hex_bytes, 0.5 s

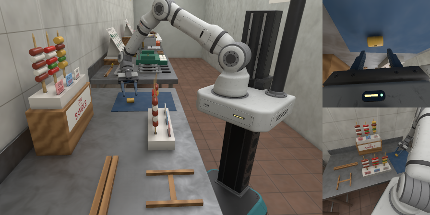R -168 397 1114, 18 77 -61, 96 1 30, 57. Base. Camera 451, 1 39 92, 100 -1 0

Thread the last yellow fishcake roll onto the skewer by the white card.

82C7FF8378137F18207B0800800800
